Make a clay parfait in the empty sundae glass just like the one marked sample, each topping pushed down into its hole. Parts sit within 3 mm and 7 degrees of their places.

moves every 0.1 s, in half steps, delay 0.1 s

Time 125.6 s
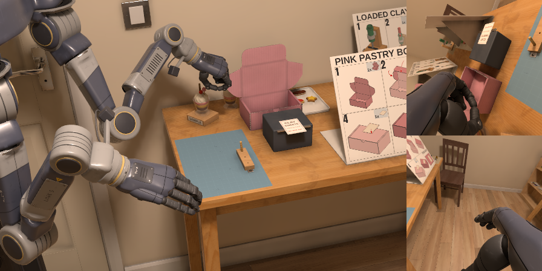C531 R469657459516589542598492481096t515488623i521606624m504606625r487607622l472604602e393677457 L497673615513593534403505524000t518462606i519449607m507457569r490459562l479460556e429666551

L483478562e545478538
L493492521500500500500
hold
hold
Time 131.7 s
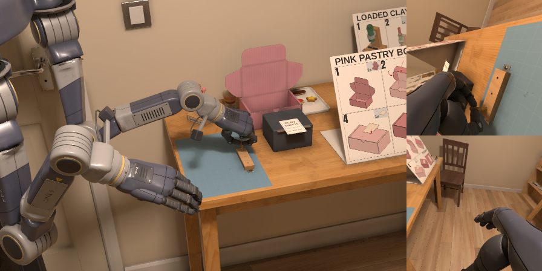C531 R469657459516589542598492481096t515488623i521606624m504606625r487607622l472604602e393677457 L512699571514591540403505525000t517465606i519447608m506456569r490460562l478460556e407672546

L499498503496500500500
L499500503496500500500
L497500504496500500500
L498500501496500502500
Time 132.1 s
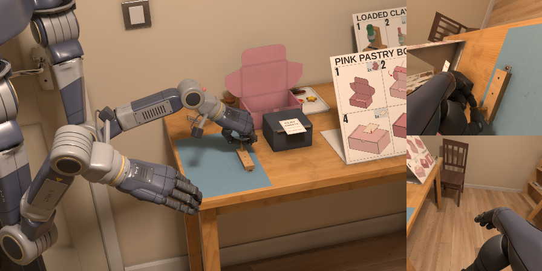C531 R469657459516589542598492481096t515488623i521606624m504606625r487607622l472604602e393677457 L512699571514592537403505525000t517465606i519447608m506456569r490460562l478460556e407672546

L498498501496500502500
L498498501496500500500
hold
hold
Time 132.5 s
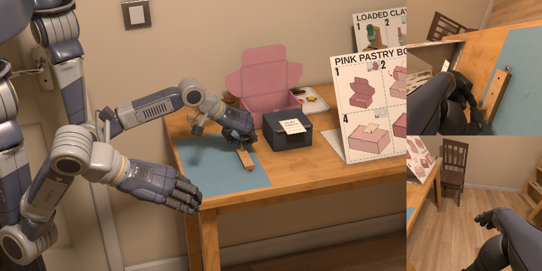C531 R469657459516589542598492481096t515488623i521606624m504606625r487607622l472604602e393677457 L512699571513593534403505524000t517465606i519447608m506456569r490460562l478460556e408671545

hold
L498496501
L498492501
L498490501
